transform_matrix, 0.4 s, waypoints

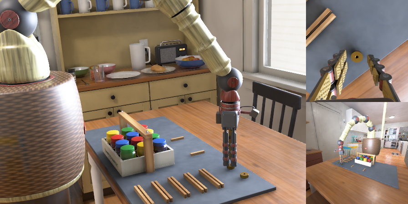R 693 -87 56, 0 1 -100, 47 88 0, 44. Camera 224 -1235 608, 17 95 -26, 98 -20 -7
matrix: -0.884 0.467 -0.002 0.693 0.467 0.884 0.005 -0.087 0.004 0.004 -1.000 0.056; gripper: 0.044

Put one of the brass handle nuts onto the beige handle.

matrix: -0.884 0.467 0.001 0.693 0.467 0.884 0.005 -0.087 0.002 0.005 -1.000 0.038
